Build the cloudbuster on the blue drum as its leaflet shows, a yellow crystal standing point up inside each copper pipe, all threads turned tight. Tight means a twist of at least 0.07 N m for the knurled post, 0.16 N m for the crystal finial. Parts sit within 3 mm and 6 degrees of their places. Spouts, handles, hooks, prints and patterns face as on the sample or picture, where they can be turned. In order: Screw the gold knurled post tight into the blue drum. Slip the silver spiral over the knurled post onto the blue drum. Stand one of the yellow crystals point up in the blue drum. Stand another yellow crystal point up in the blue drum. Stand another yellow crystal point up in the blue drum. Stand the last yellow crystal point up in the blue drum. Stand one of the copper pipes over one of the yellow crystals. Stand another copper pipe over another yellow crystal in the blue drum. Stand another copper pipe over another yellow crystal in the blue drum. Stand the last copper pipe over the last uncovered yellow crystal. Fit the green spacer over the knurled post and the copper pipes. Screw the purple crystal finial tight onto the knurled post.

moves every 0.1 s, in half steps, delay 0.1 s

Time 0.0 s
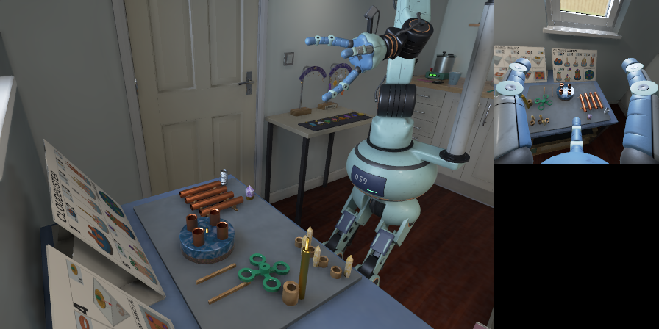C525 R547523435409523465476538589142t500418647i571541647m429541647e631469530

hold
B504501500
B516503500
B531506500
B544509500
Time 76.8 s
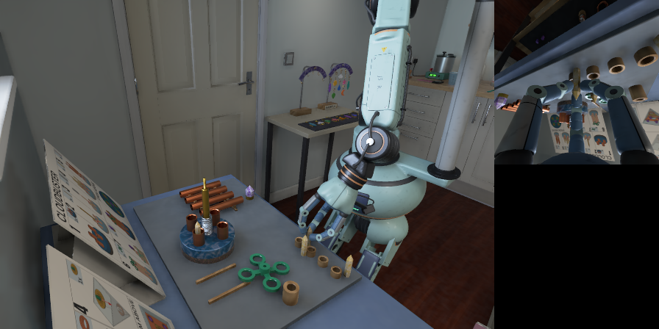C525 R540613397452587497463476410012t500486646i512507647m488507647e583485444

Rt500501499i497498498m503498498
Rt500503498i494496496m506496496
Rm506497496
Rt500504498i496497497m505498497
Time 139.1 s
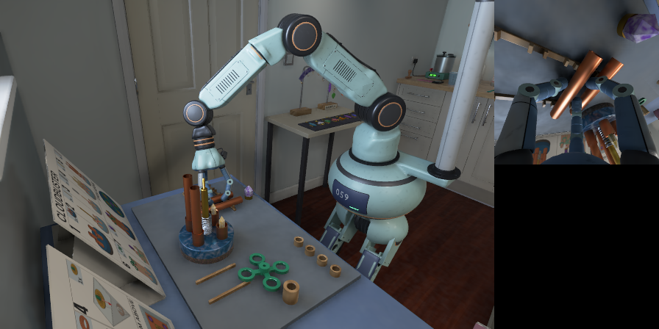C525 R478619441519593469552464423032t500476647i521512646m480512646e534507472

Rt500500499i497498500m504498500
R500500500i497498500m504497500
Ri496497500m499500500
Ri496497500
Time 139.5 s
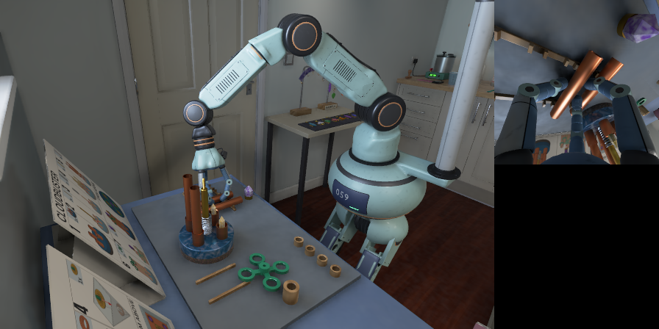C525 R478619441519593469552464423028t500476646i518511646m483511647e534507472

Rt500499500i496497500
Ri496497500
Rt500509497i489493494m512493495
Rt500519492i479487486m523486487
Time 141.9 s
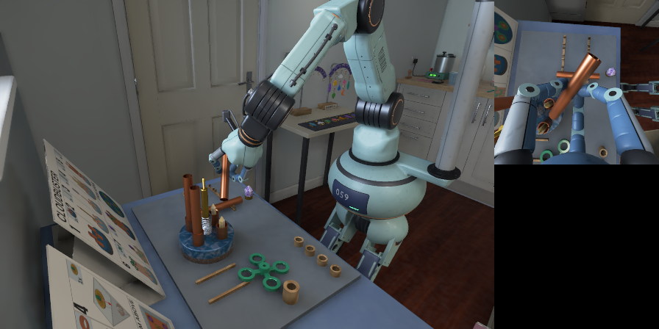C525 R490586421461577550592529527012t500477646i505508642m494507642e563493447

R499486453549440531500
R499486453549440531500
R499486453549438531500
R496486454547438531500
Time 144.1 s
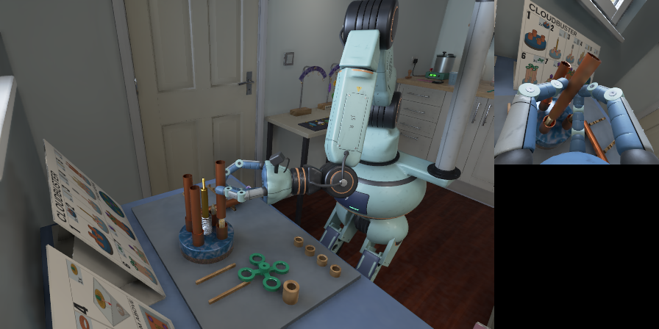C525 R488582395400505497497500600012t500477646i505508642m494507642e568500433

R500510500
R500510500
R500512500i482484484m518485485
R500512500
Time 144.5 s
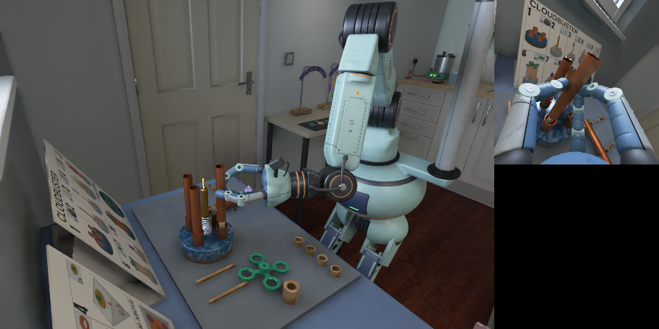C525 R488584395400505497497500600012t500477646i505508642m494507642e567502431

R500512500
R500512500
R500512500
R500510500
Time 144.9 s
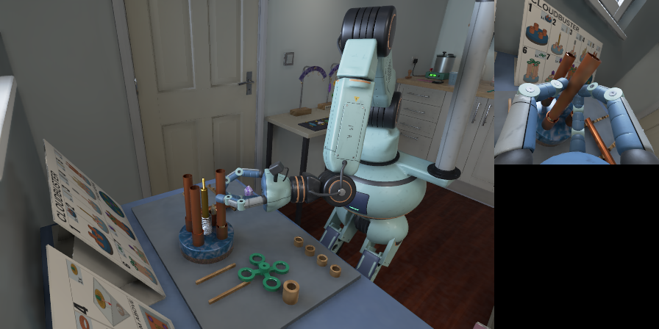C525 R488587395400505497497500600012t500477646i505507642m494507642e566504430

R500510500
R500512500
R500512500
R500512500
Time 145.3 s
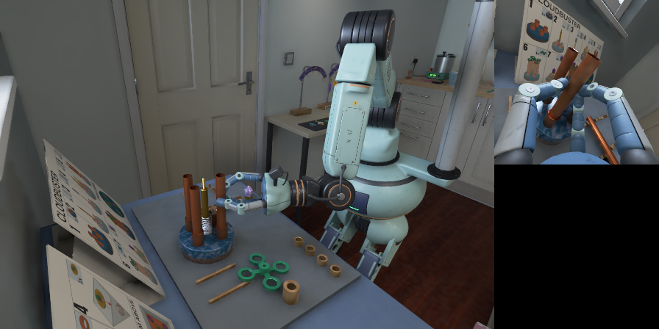C525 R488589395400505497497499600012t500477646i505507642m494507642e565506429

R500512500
R500512500
R500510500
R500510500
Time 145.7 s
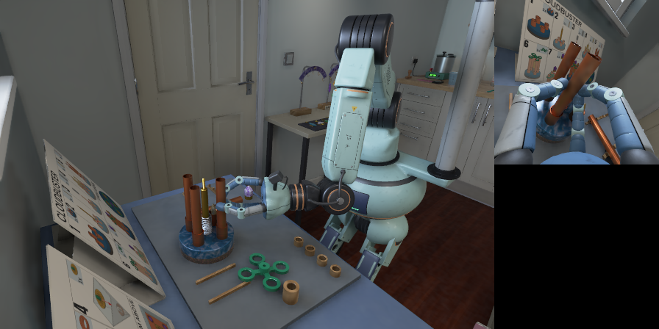C525 R488592395400506497497500600012t500477646i505507642m494507642e565508428

R500512500
R500510500
hold
R500500500
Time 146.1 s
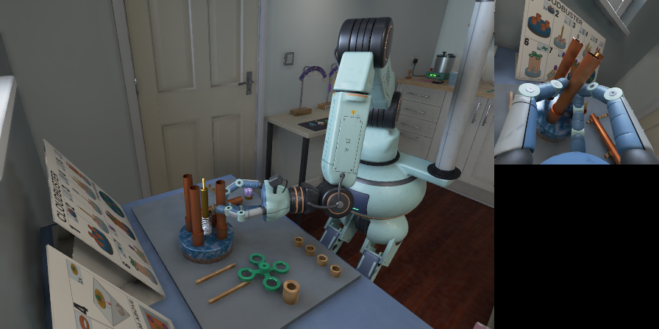C525 R488593395400505497497500600011t500477646i505507642m494507642e564509427

hold
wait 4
Rt500517493i487489491m512490491
Rt500504498i497497498m503498498
Rt500498500i501501500m499501500
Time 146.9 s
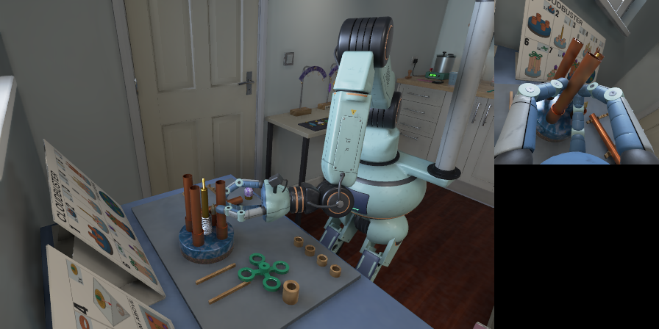C525 R488593395400505497497500600012t500477646i505507642m494507642e564509427

Rt500497500i503502500m497502500
Rt500495500i507504501m493504501
Rt500495500i512504503m489504503
Ri513504504m488504504
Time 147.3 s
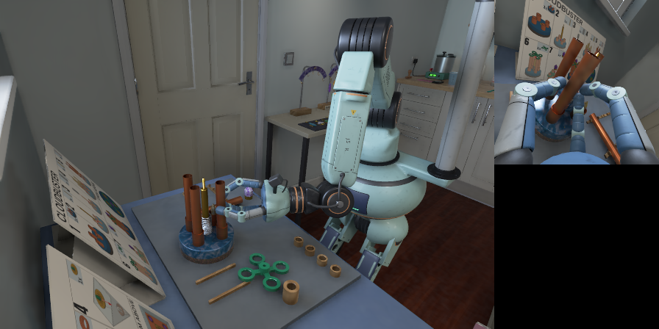C525 R488594395400506497497500600022t500472646i509510643m490510642e564509427

Rt500502500i511503503m490502503
Rt500503500i507502502m493502502
Rm496501501
hold
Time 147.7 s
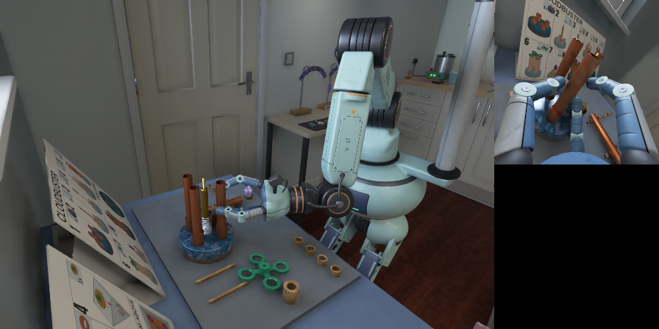C525 R488593395400505497497500600037t500472646i522514646m478513646e564509427

Ri502500500
hold
R503496499i501500500
R514486499m499500500
R529480503499504497500
R539480513495514493500
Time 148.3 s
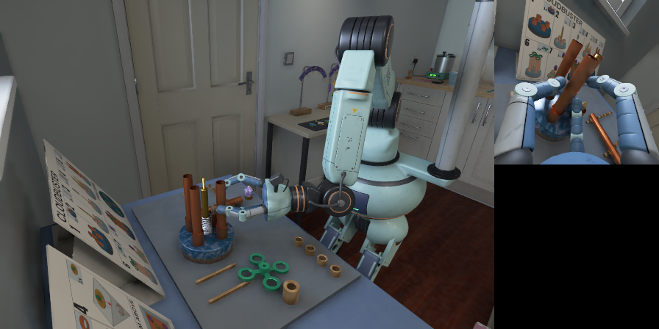C525 R489592395400506497497500600038t500473646i523514647m477514646e565508427

R542488524491528488500
R533498535483544481500
R522506542475556474500
R511508545467564469500
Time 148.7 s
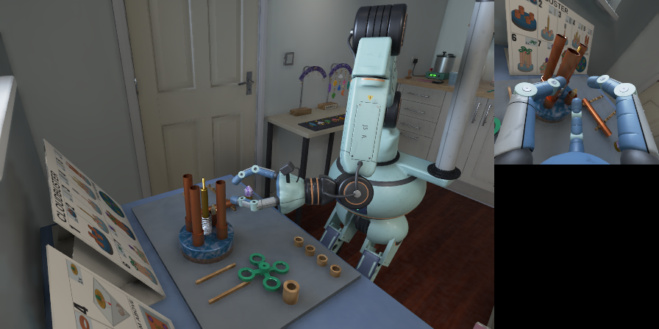C525 R497590400402515516517506598039t500473646i523514647m476514646e572503428

R503508543459568467500
R495506541453568469500
R489504540452568470500
R483504538448568470500
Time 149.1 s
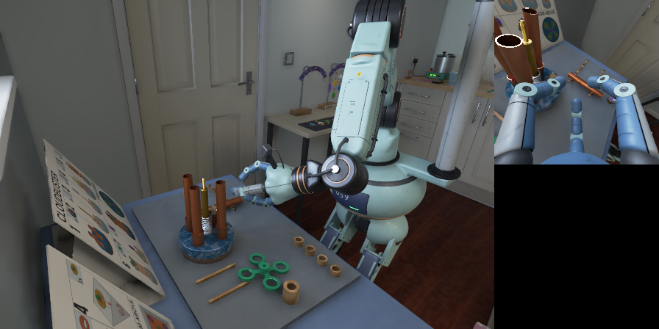C525 R499592411426545550563522574039t500473646i523514647m476514646e571499432

R478506538447564472500
R477506540447564472500
R475508539446564474500
R473510540445566475500
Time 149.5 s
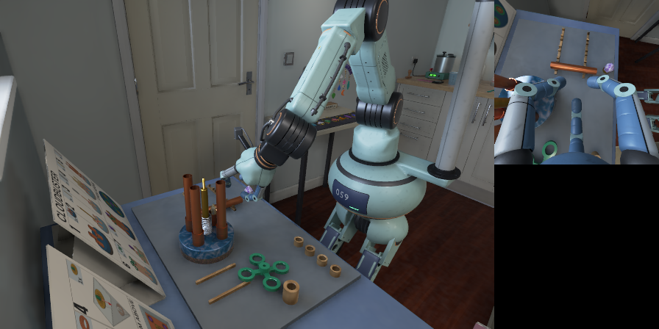C525 R496594419466577553594525524039t500473646i523514647m476514646e563496442

R472514541447566476500
R473518542447566476500
R475522543446566478500
R475526543447568479500
